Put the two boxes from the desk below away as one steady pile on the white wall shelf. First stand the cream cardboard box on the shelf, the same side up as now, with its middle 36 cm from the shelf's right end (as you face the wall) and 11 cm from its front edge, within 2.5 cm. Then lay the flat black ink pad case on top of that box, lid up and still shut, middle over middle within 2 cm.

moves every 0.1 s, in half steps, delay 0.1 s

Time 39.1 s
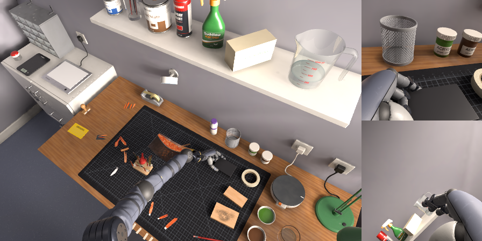C554 R527592218461495592591484538096t515488623i521606624m504606625r487607622l472604602e523674131 L534808389556572460442500419041t515486624i516405627m506456565r490459557l478459553e443747334

R497448499e501450502 L500446500m500499498r500499499l500499498e497454502
R497444499e500446504 L499442498e492454502
R497450499e501450502 L500448500e497454502
R500458500e499456498 L500456500r499498499e503456501
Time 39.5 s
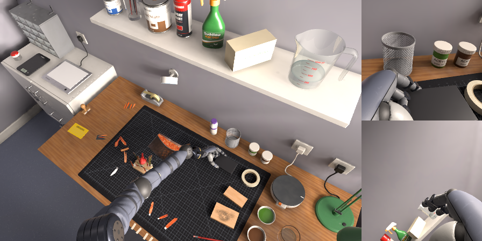C554 R526581218461496592591484538096t515488623i521606624m504606625r487607622l472604602e523663131 L534796389556572460442500419041t515486624i516405627m506455562r490458556l478458551e442738334

R502468499e499466494 L500468500e511456499
R502484499e500482496 L499482498e508474498
Le506492499
hold
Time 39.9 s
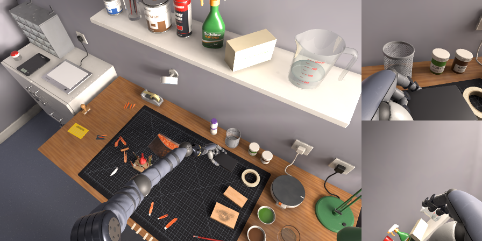C554 R526576218461496592591484538096t515488623i521606624m504606625r487607622l472604602e523656130 L534791389556572460442500419041t515486624i516405627m506455562r490457556l478458551e443729334

R500498500 L501498502
hold
hold
L500478500498502497500
